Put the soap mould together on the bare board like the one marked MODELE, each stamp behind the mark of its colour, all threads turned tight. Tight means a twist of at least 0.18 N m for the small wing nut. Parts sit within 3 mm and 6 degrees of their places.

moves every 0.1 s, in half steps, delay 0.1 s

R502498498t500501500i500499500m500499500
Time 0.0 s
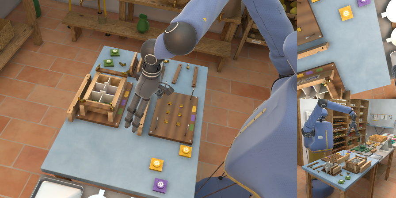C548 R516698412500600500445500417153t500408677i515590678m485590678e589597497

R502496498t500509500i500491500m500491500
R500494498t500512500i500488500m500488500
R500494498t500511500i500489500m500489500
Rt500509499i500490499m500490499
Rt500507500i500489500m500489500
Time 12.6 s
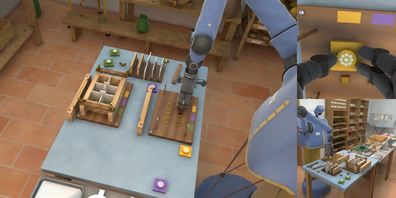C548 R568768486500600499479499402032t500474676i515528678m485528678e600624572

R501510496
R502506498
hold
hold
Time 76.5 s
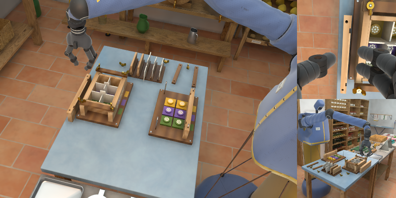C548 R441729503500600500598500479033t500472676i515527678m485527678e554621510

R504454499e492472488
R502458498e492476488
R502460498e492476488
R503462496e492476490
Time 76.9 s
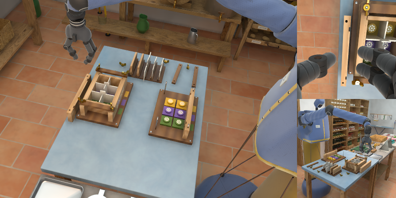C548 R441719503500600500598500480033t500472676i515527678m485527678e554613511

R503466496e491478492
R503478496e492490490
Re492506488
hold
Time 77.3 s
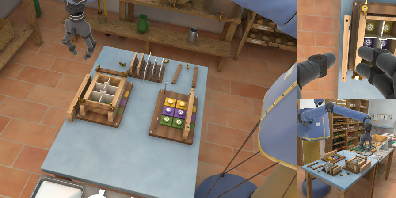C548 R441714503500600500598500479033t500472676i515527678m485527678e554608511

hold
hold
hold
B499502500
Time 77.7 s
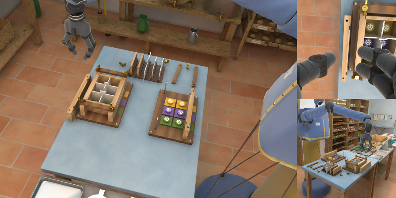C548 R441714503500600500598500479033t500472676i515527678m485527678e554608511

B498509498
B496520496
B494532495
B493542493
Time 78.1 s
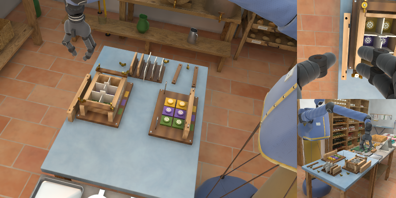C548 R441714498500600499598500479033t500472676i515527678m485527678e553608504

B491551491
R502498498 B489558490
B488564490
B488567489
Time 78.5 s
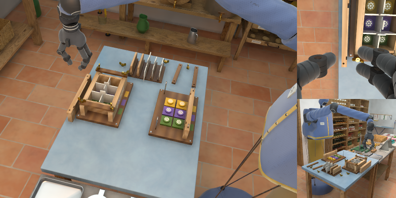C548 R438714480500600500597500476033t500472676i515527678m485527678e551608484

B488568489
B488567489
B489564490
B489558491
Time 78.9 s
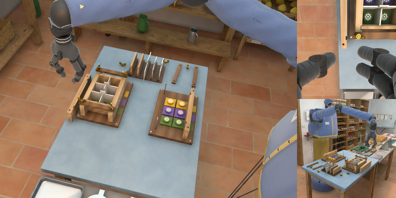C548 R434714461500600500596500473033t500472676i515527678m485527678e548608461

B491550492
B492541493
B494531495
B496520497
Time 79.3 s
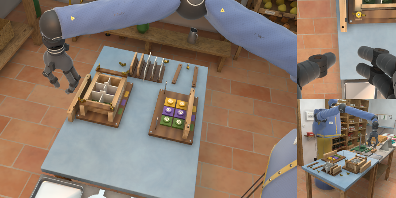C548 R432714447500600500596500471033t500472676i515527678m485527678e545608446

hold
hold
hold
hold
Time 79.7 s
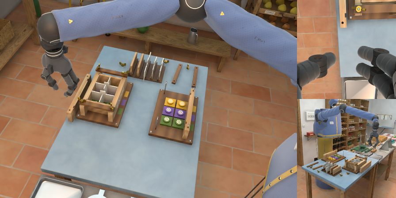C548 R432715447500600500596500471033t500472676i515527678m485527678e545608444

hold
hold
hold
hold
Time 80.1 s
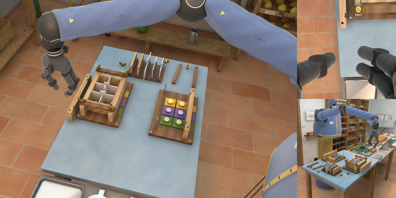C548 R432714446500600500596500471033t500472676i515527678m485527678e545608444

R502498498500502500500
R502502498500514500500
R502508500500530500500
R504518503500554500500
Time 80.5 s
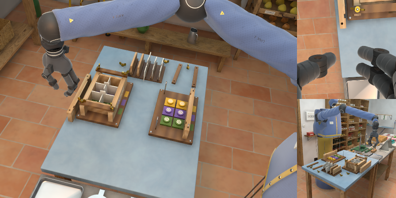C548 R432715447500600499592500461033t500472676i515527678m485527678e545609445

R503526507500574500500
R502534509500590500500
R502536511500598498500
R504536511500600498500
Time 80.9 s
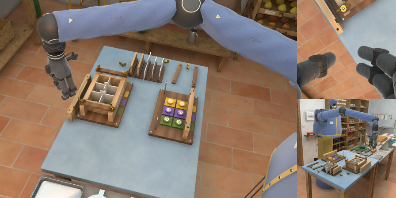C548 R431722449499600499553500415033t500472676i515527678m485527678e543619449

R504536511500600500500
R504536511502602500500
R504538511500602500500
R504536509500602498500
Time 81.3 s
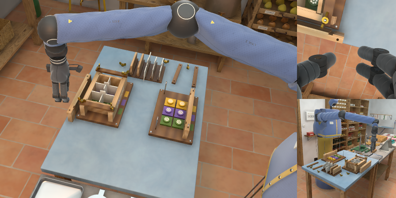C548 R431731453499600500473499404033t500472676i515527678m485527678e542630451

R504536511500600498500
R502536509500600500500
R504538509500600500500
R506536511500602500500e490548478
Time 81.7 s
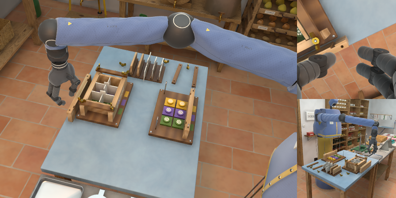C548 R431739456500600500415500447033t500472676i515527678m485527678e541641451

R504536509502600500500e489542473
R504530509502592500500e491528474
R505530507500582500500e491518476
R505520505500562500500e492510480
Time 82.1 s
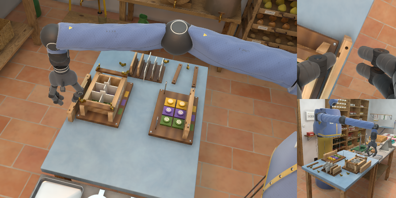C548 R431746458500600500400500502033t500472676i515527678m485527678e540645450

R505512503500540500500e491510482
R504500501502520500500
hold
hold
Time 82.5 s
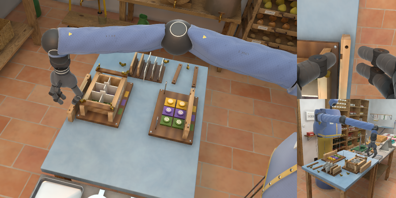C548 R431747459500600501402500521033t500472676i515527678m485527678e540644449

hold
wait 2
R509498494
hold
hold
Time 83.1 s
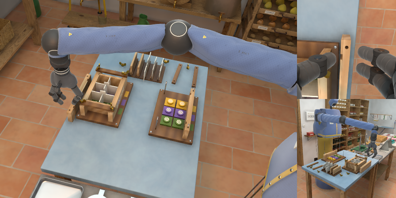C548 R432748458500600501402500520033t500472676i515527678m485527678e540644451

hold
R505512495e491514482
R505530495e493516486
R507546497e493522484
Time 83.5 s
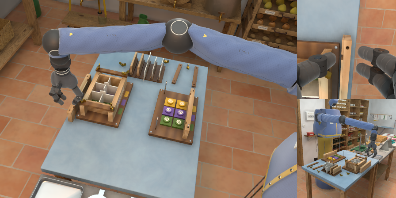C548 R432750458500600501402500520033t500472676i515527678m485527678e541644451

R507550497498500502500e493532484
R504552499e493542486
R506556499e491550482
R507548495e492548480
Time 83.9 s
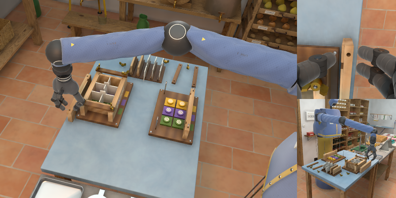C548 R432761458500600500402500520033t500472676i515527678m485527678e540650450

R503526496e492530480
R503512496
hold
hold
